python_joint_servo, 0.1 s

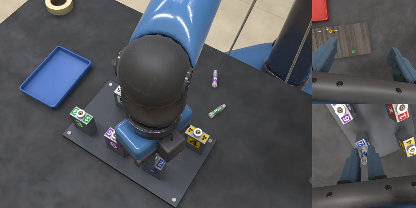R joints -22 57 29 0 -86 -62, 672 28 85, 0 0 -100, -99 11 0, 17. L joints 11 8 117 7 -95 164, 556 282 139, 51 -3 -86, -12 -99 -4, 94. Torso joints 665. Camera 823 169 595, -37 -34 -86, -69 73 1
right.servo_j([-0.390, 1.000, 0.509, 0.004, -1.509, -1.074])
right.gripper.move(0.017)
left.servo_j([0.199, 0.145, 2.048, 0.129, -1.664, 2.864])
left.gripper.move(0.094)
torso.move(0.665)

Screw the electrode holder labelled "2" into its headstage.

right.servo_j([-0.389, 1.003, 0.504, 0.003, -1.509, -1.555])
